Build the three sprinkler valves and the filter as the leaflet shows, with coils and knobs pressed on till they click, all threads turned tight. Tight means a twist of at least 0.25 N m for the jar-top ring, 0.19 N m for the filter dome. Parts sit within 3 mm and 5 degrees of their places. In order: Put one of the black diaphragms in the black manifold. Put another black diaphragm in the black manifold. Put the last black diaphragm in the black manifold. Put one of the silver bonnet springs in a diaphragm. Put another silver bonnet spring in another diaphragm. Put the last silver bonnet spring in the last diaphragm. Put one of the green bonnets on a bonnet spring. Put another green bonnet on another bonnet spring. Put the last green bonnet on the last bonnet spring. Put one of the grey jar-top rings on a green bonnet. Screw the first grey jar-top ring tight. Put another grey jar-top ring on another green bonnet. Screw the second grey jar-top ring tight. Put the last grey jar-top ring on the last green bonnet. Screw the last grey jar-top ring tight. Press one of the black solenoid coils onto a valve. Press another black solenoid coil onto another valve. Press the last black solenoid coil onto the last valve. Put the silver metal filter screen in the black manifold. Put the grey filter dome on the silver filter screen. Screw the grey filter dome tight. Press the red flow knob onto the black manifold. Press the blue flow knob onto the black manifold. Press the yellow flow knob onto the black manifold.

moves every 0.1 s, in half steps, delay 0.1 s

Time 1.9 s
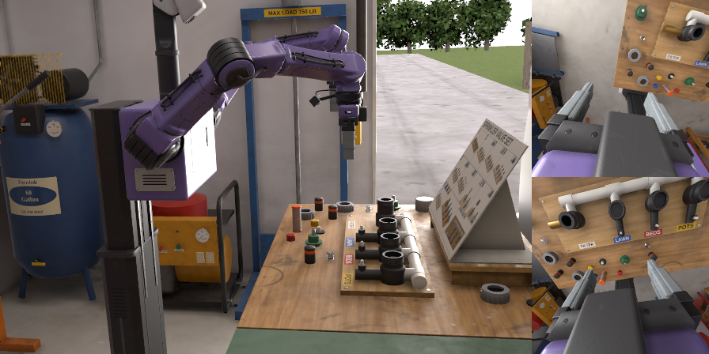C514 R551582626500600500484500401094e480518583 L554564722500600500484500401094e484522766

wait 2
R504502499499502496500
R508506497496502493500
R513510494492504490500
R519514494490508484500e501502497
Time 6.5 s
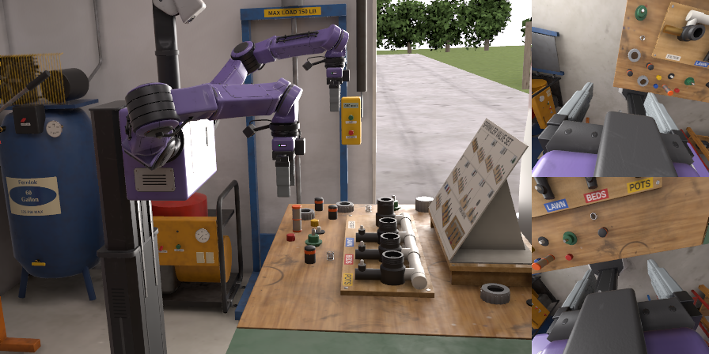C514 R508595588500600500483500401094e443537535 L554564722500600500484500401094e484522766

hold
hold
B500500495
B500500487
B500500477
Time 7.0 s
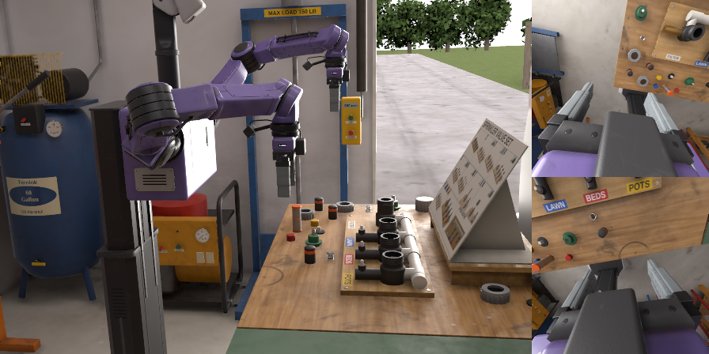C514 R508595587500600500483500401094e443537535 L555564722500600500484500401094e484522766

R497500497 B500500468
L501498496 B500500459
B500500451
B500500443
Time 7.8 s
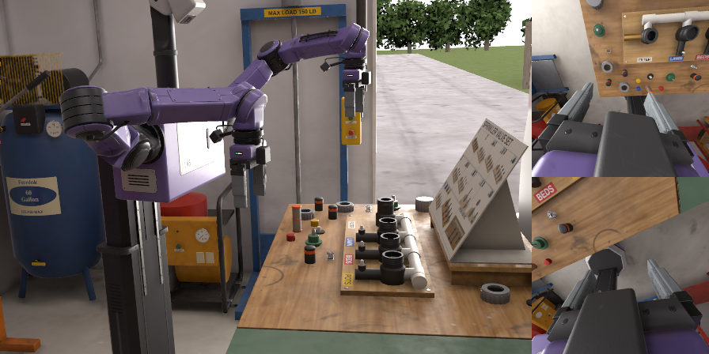C514 R485595567500600500458500409094e408537534 L565564684500600500458500409094e509521745

R497500499 L499500498 B500500418
B500500416
B500500414
B500500414
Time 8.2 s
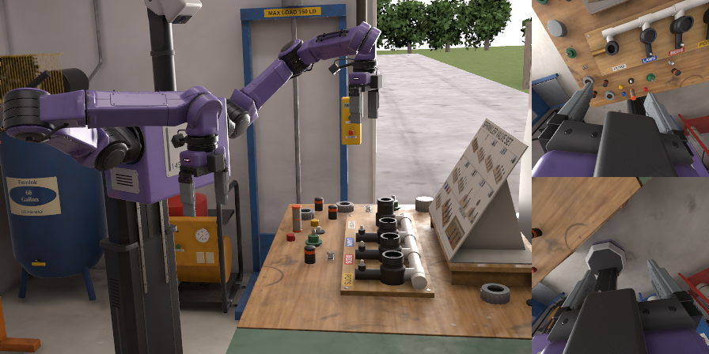C514 R460595554500600500438500422094e377537540 L566564649500600500438500421094e526521722

B500500416
B500500418
B500500421
B500500425
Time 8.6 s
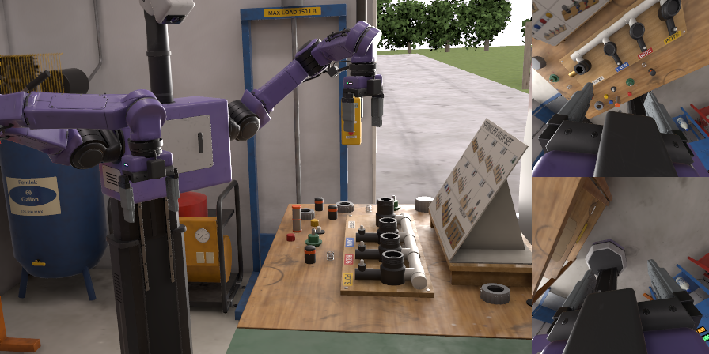C514 R432595547500600500421500439094e348537554 L558564614500600500421500439094e537521694

B500500431
B500500437
B500500444
L501500502 B500500452
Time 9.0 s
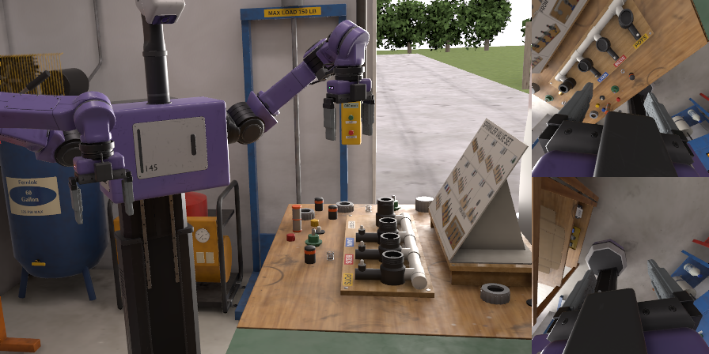C514 R408595547500600500410500457094e327537571 L545564587500600500410500456094e540521670

L501500504 B500500460
R503500501 B500500469
B500500478
R504500499 B500500488
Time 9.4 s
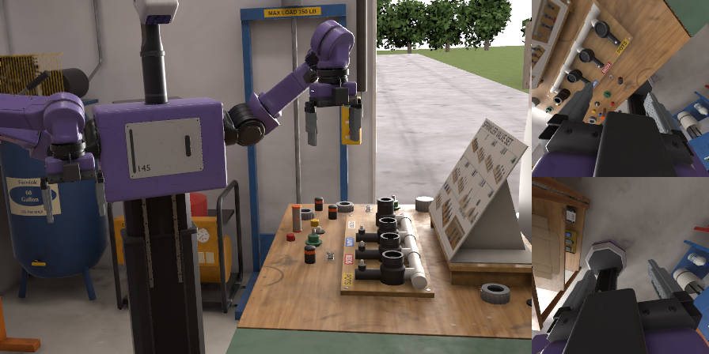C514 R394595550500600500405500468094e317537583 L534564573500600500405500468094e540521655

R504498499 L503500503 B504500496
B515500501
B531500501
L503504490 B542500501
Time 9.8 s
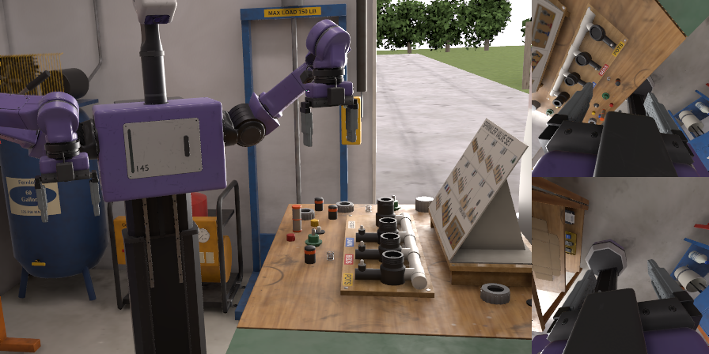C514 R392594549500600500405500470094e316537583 L533563569500600500405500470094e541522651

B545500500
B537500501
B522500500
B507500502
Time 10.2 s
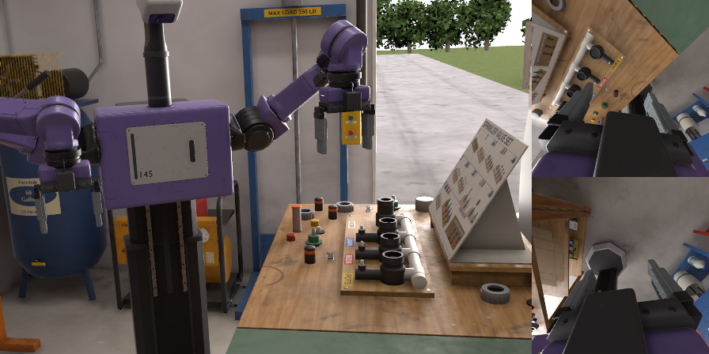C514 R398595530500600501405500470094e322537566 L539565550500600501405500470094e546522635

B500500506
B499500512
B499500519
B500500525
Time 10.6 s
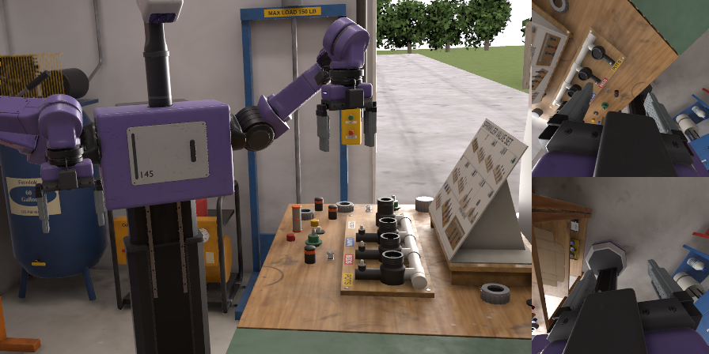C514 R400594531500600500405500468094e323537563 L540563554500600500405500468094e547521635

L505504496 B500500532
B500500537
R500498506 B500500543
B500500548
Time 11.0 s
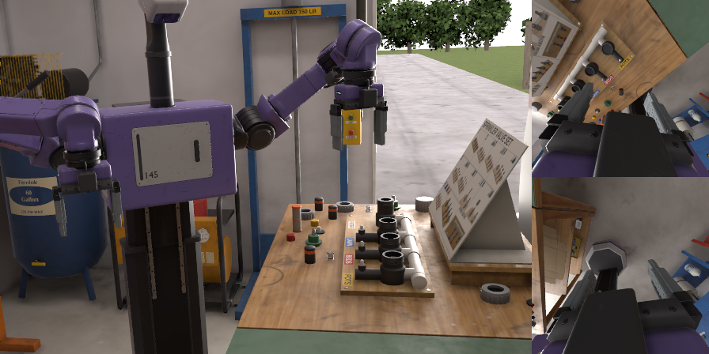C514 R410595527500600500408500460094e331537555 L548564562500600500408500460094e547522646

L502500499 B500500554
B500500558
R502500499 B500500563
B500500567
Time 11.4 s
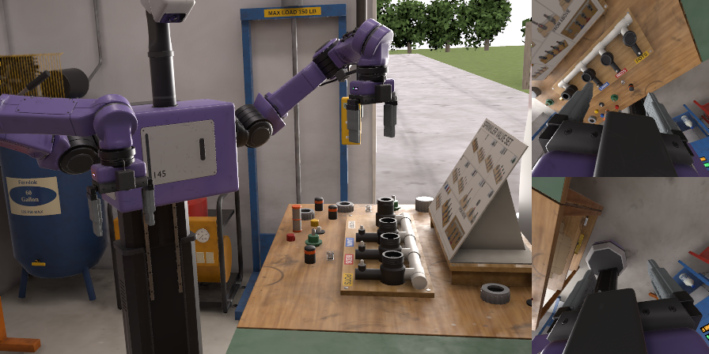C514 R428595527500600500415500447094e346537541 L559564582500600500416500447094e545522664

B500500572
B500500575
B500500578
L501500502 B500500581
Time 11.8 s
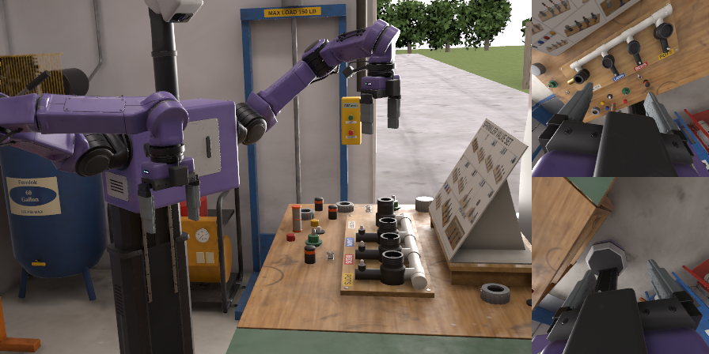C514 R452595530500600500428500431094e368537527 L569564611500600500428500430094e539522688

B500500584
R501498502 B500500586
B500500587
R501500502500498500500 B500500589
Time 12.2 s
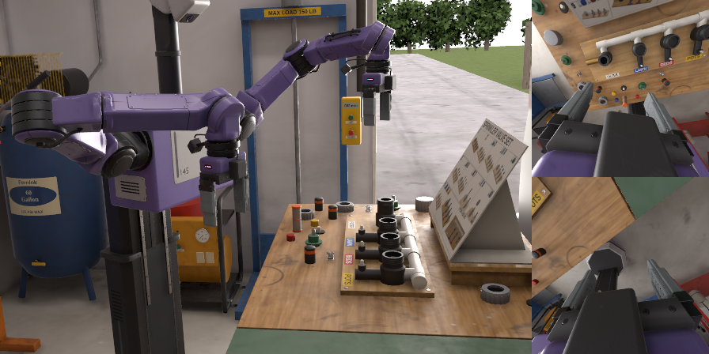C514 R479595539500600500447500415094e398537516 L573564646500600500447500415094e525522714

B500500590
B500500590
B500500589
B500500588
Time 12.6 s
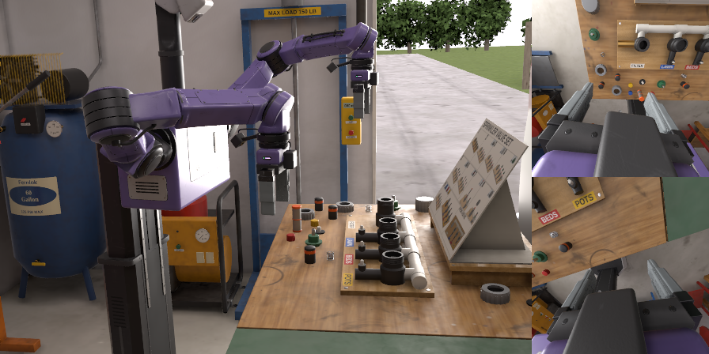C514 R504595557500600500471500404094e432536514 L567564684500600500470500404094e504522737

B500500587
B500500586
B500500584
B500500582
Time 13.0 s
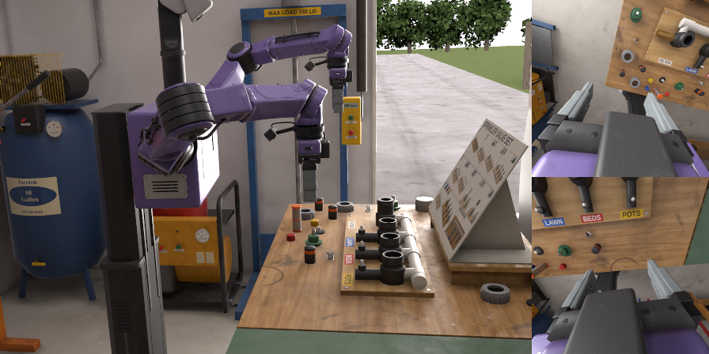C514 R523595579500600500496500400094e465536519 L553564718500600500495500400094e478522754

B500500579
B500500575
R499498498 B500500571
B500500567
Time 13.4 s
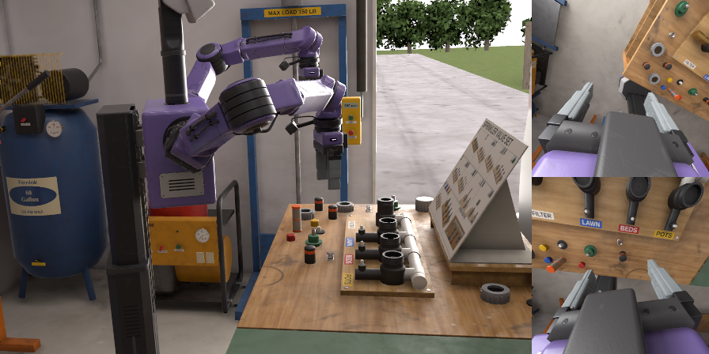C514 R536595603500600500519500402094e492536531 L532564745500600500518500402094e451522762

B500500563
R499500498 L499500498 B500500559
B500500554
L501500497 B500500548
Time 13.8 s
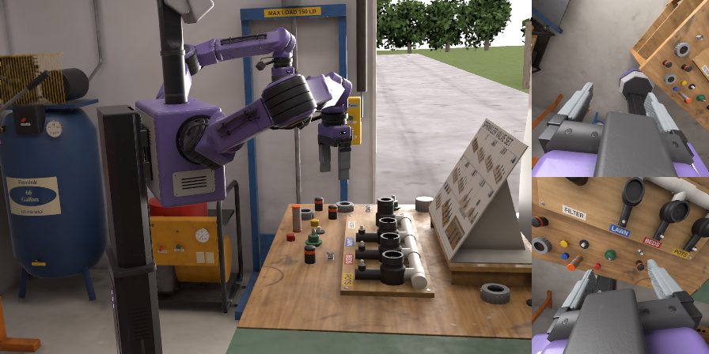C514 R541594624500600500537500407094e512536546 L512564763500600500536500407094e429522765

B500500542
B500500537
B500500531
R499500498 B500500525
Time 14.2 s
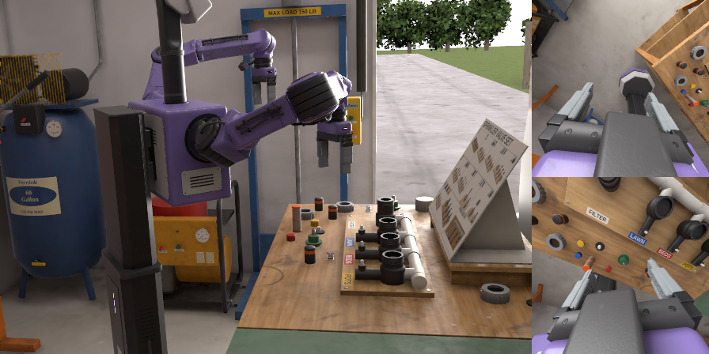C514 R543594639500600500548500413094e524537557 L496564773500600500548500412094e413522764

B500500519
L502498499 B500500512
R501500497500502500500 L503498497 B500500506
hold
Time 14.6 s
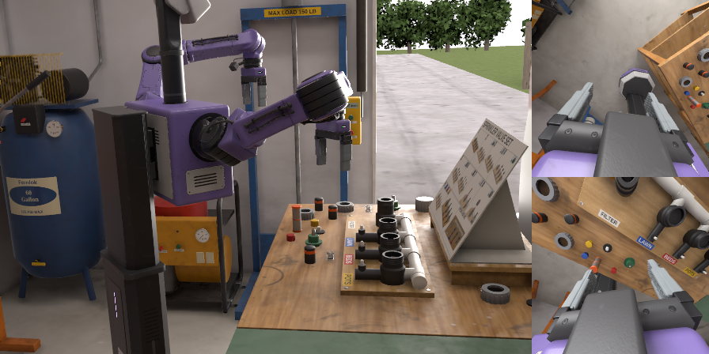C514 R543594646500600500554500416094e528537563 L488564777500600500553500415094e406522763

hold
L500500500
hold
hold
R492510507500504500500
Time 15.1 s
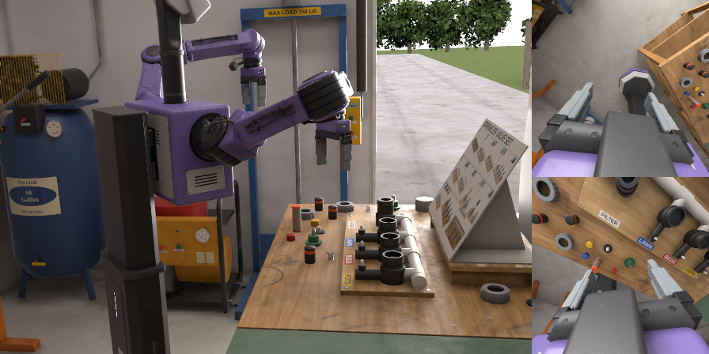C514 R543594646500600500553500415094e529537563 L488564777500600500553500415094e406521763

R483524512500508500460
R475552519500514500460
R472574522500520500460
R472598524500524500475e524512528 L500500500
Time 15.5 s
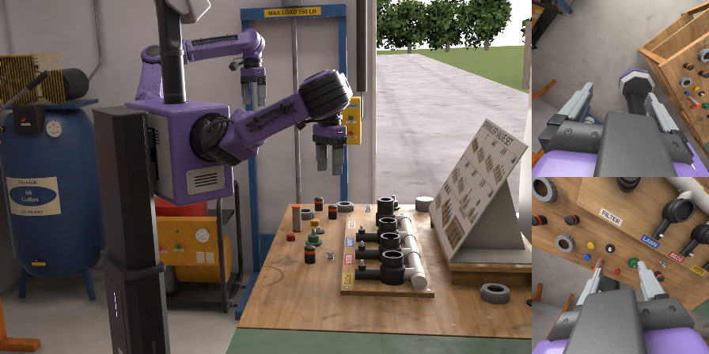C514 R540600648500600500548500412052e529536565 L488564777500600500553500415094e406521763

R472610522500528500500e529518535
R476616521502528499500
R479616518502528499500
R482606515502526499500
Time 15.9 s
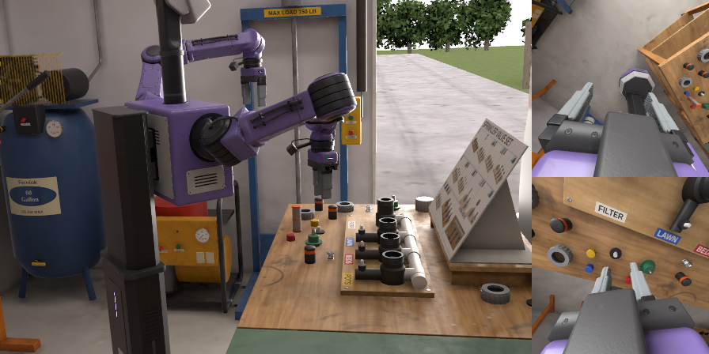C514 R536620652500600499533499406036e534538572 L488564777500600500553500415094e406521763

R484590510502522499500e523524536
R490568508502516499500e519524525
R495550504502512499500
R499528503
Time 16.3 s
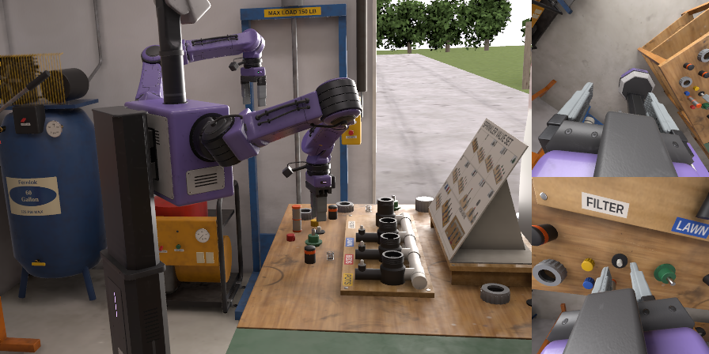C514 R533635654500600499521499402036e539542579 L488564777500600500553500415094e406521763

hold
hold
hold
R500510500
R500518500500502500500
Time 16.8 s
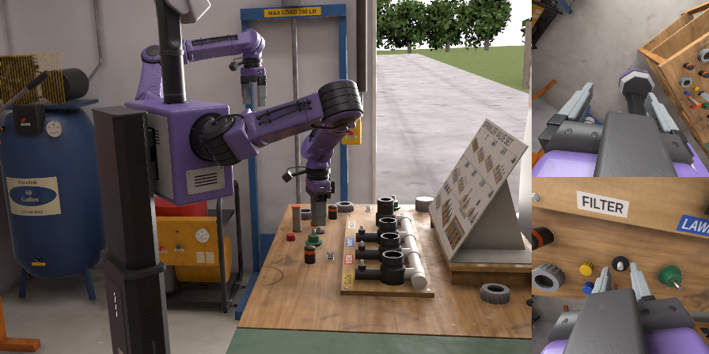C514 R533637654500600500519500402036e540543580 L488564777500600500553500415094e406521763

R500522500
R500518500
hold
hold
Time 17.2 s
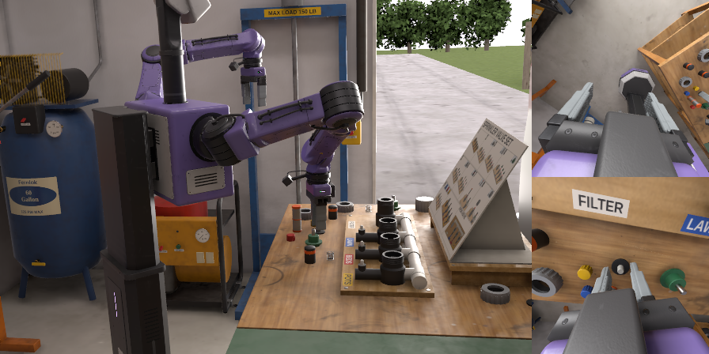C514 R533641654500600500518500402036e540544582 L488564777500600500553500415094e406521763

hold
R499502498500500500464
hold
R500500500
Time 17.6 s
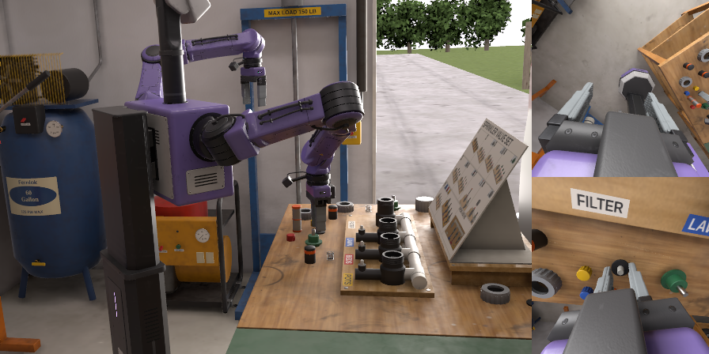C514 R533641654500600500518500402015e540544582 L488564777500600500553500415094e406521763

R500500500
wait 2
R499484498
R504468492
R516452471500506500500e479494446
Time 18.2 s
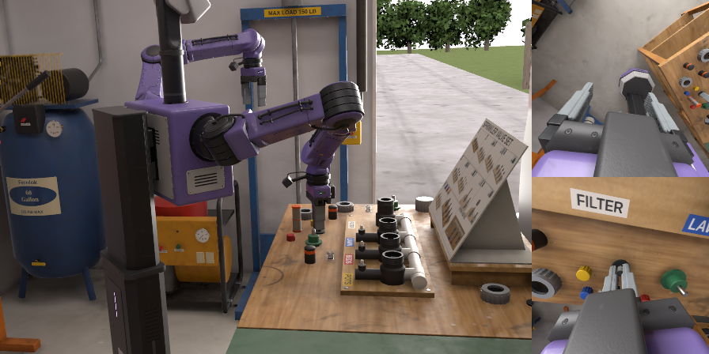C514 R533641654500600500518500402010e540544582 L488564777500600500553500415094e406521763

R531446447500510500500
R545446421500514500500
R554448403500514500500
R559454395498516501500e435562379
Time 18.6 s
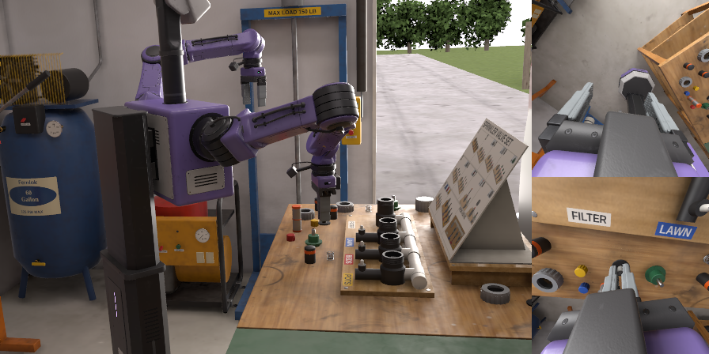C514 R538632646500600501513501401010e535544569 L488564777500600500553500415094e406521763

R560460393497516499500
R560466391496516499500
R560470391496516499500
R561474388496516501500
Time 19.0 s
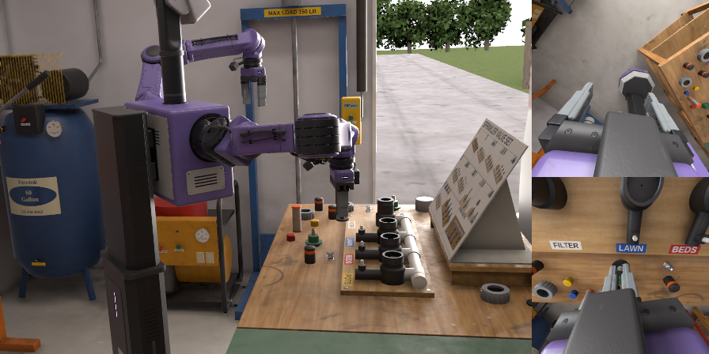C514 R548624628500600501503501400010e522559548 L488564777500600500553500415094e406522763

R563478387498518501500
R564484385498518501500
R563490387497516499500
R557496396496514499500
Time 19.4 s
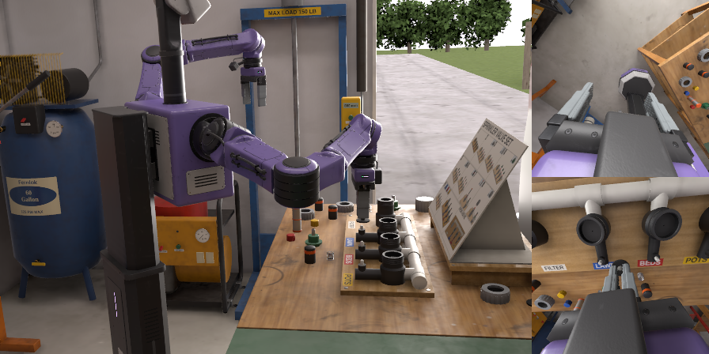C514 R559619608500600502493502400010e511579540 L488564777500600500553500415094e406522763

R549502409496514499500
R538506432
R527508450497508499500
R516506471
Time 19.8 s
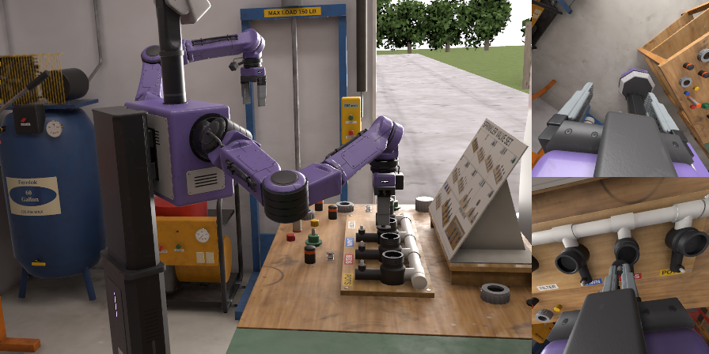C514 R568619592500600501485501401010e506585539 L488564777500600500553500415094e406522763

hold
hold
R500500500
hold
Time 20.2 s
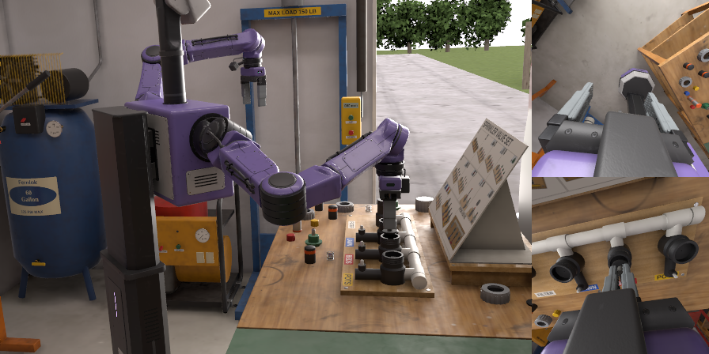C514 R570620588501600500483500401010e505585539 L488564777500600500553500415094e406522763

hold
R500502500
R503506501
R503510501501500502500
R503512501
R500514500
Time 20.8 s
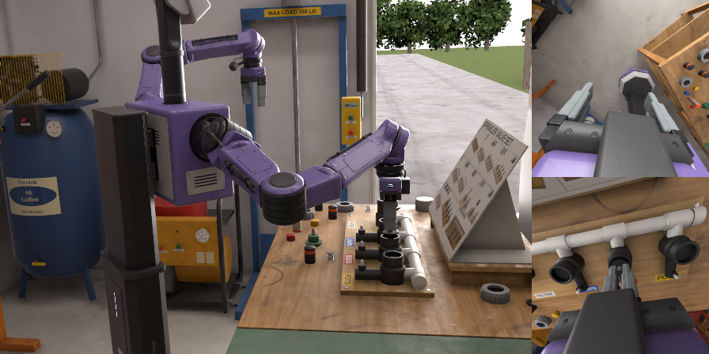C514 R570621588500600500483500401010e505585539 L488564777500600500553500415094e406522763

R500514500
R500514500
R500512500
R498514501
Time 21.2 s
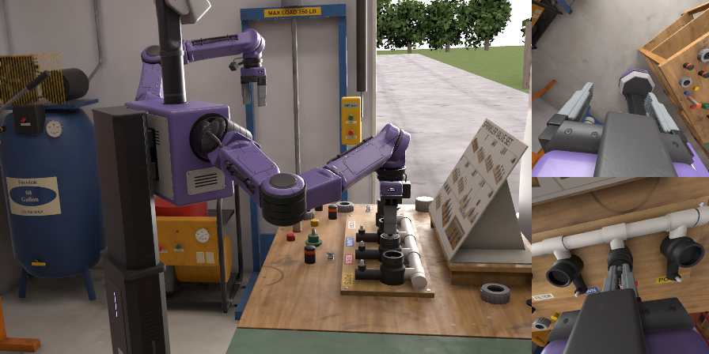C514 R571624588500600500484500401010e505586539 L488564777500600500553500415094e406522763

R498512501
hold
R500502500
hold
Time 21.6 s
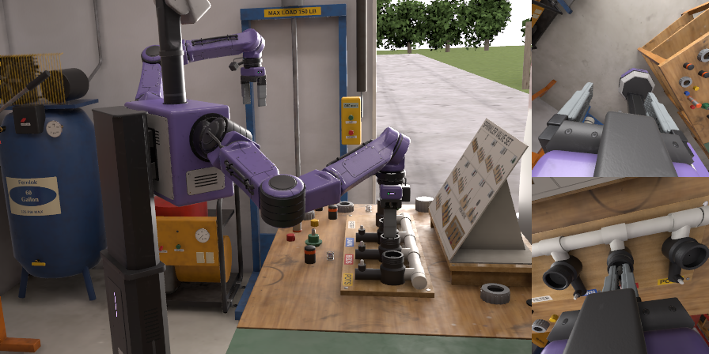C514 R570626588500600500483500401010e505587539 L488564777500600500553500415094e406522763

R500502500500500500500
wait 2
R500500500500500500513
R500498500
R501486497
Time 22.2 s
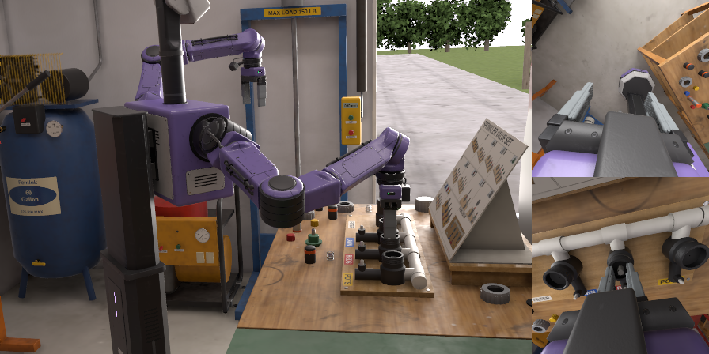C514 R570626588500600500483500401023e505587539 L488564777500600500553500415094e406522763

R502470493499500498500
R506460468498502494500e489508498
R509460440499504490513e473526496
R515468408497506486500
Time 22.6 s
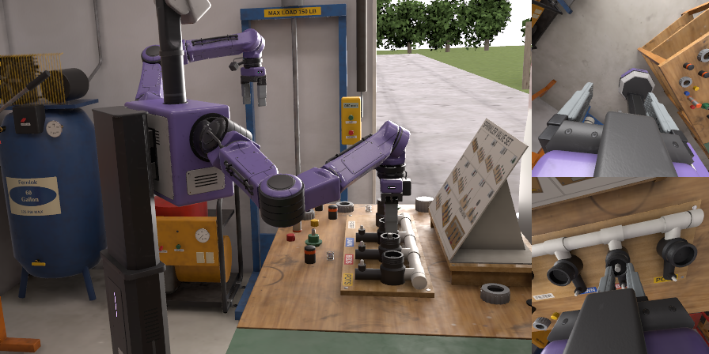C514 R571621585502600500483500401036e504586538 L488564777500600500553500415094e406521763

R520480387497506484500e453534493
R530492378496506482500
R539502379494506483500e469530502
R553508383494506481500e483524506
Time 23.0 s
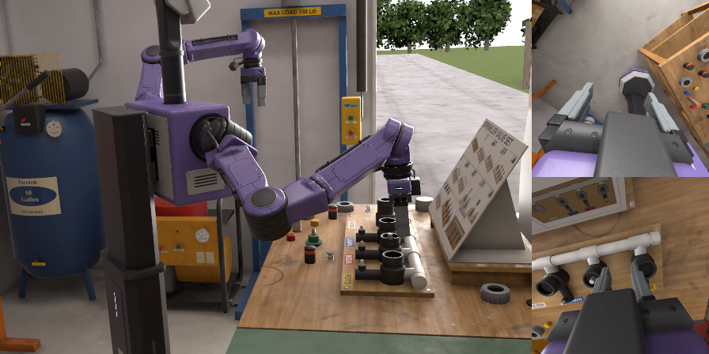C514 R575617566512599499480501402036e497593538 L488564777500600500553500415094e406522763

R563514389494506481500
R574522396494506481500e508504506
R584528406494506481500e520494504
R594532417493508479500e529474498
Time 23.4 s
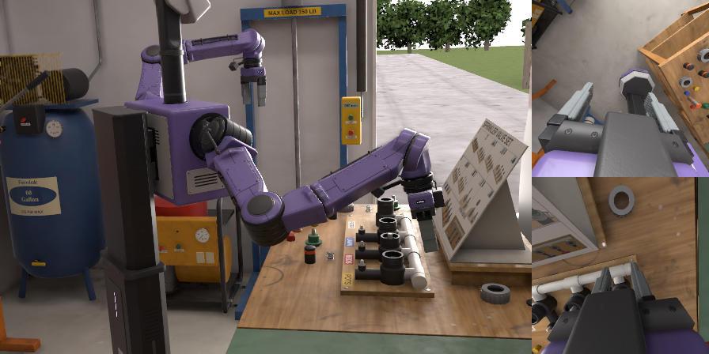C514 R586620547522597495476501403036e496596539 L488564777500600500553500415094e406521763

R604532426493508479500e538464500
R609534437493506479500e546444499
R613536446493506479500e558432503
R616538456493506479500e565410510
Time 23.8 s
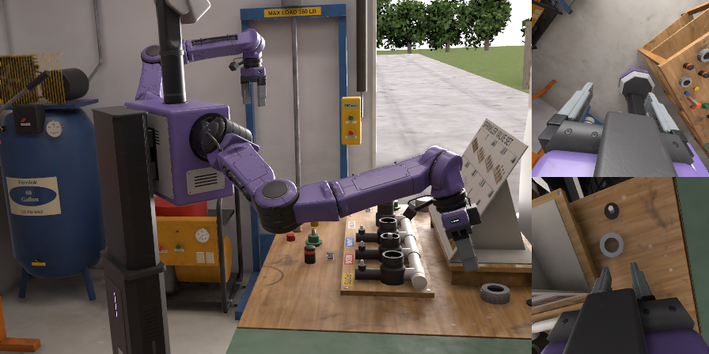C514 R605626535532594491472501404036e503590539 L488564777500600500553500415094e406521763

R615538465493506479500e582380523
R602532469494504481500
R590522471492504484500
R578512475492504484500
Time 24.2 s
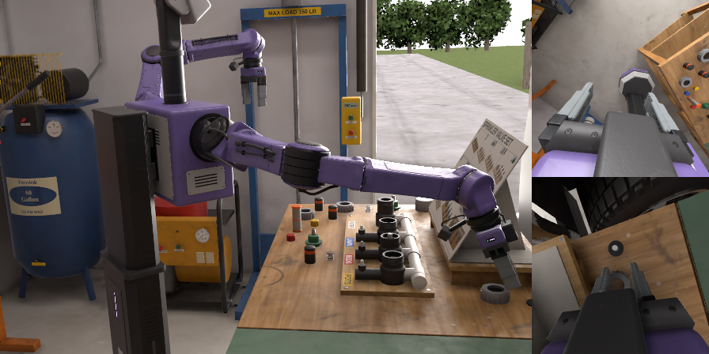C514 R623634529541590487469501405036e517569543 L488564777500600500553500415094e406522763

R571510484495504485500
R549510496
R528508501
R511502502499500496500
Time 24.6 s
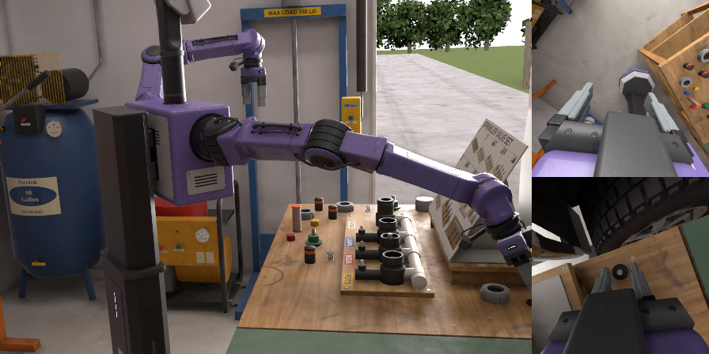C514 R634636526546587484467500406036e531562556 L488564777500600500553500415094e406522763

hold
L496500501
R499500498 L500500500
R499508498
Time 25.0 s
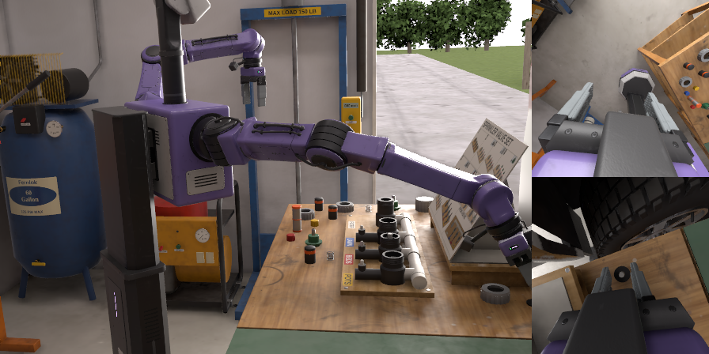C514 R635636527547587483467500406036e532562558 L488564777500600500553500415094e406522763

R502516499
R502520499
R502518499
R500512500
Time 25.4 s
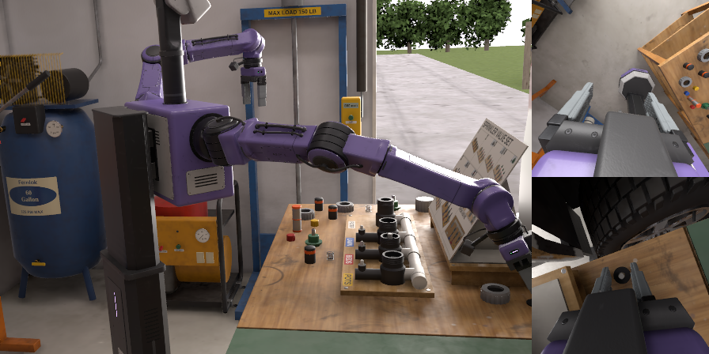C514 R635638526547586483467500406036e533564558 L488564777500600500553500415094e406521763

L498500501
R500502500
R500500500500500500464
hold
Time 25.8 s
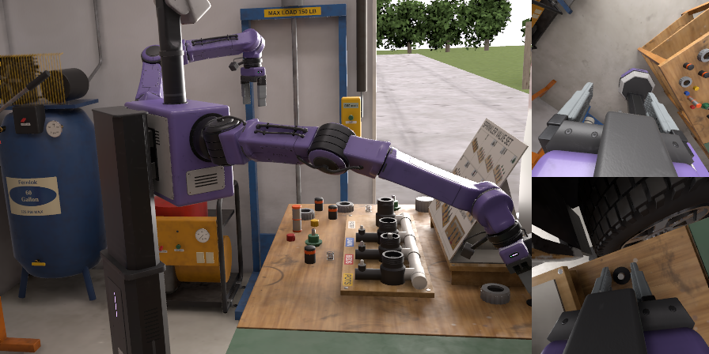C514 R635640526547587483467500406036e533565559 L488564777500600500553500415094e406522763

hold
hold
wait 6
R496484499
R489468499500502500500
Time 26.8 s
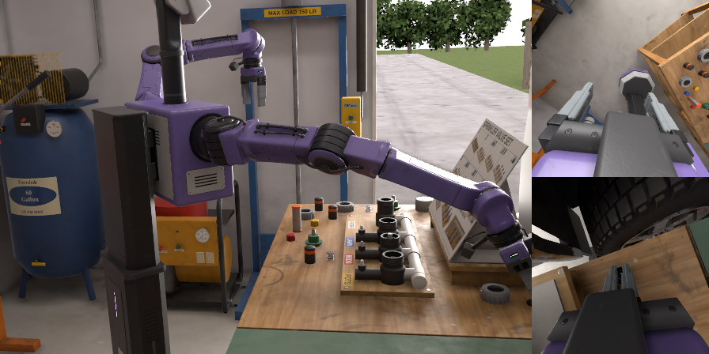C514 R635640527547587483467500406010e533565559 L488564777500600500553500415094e406522763

R472458497
R452460495501504502500e432490424
R439466502501504502500
R437462513501506502500e400612418
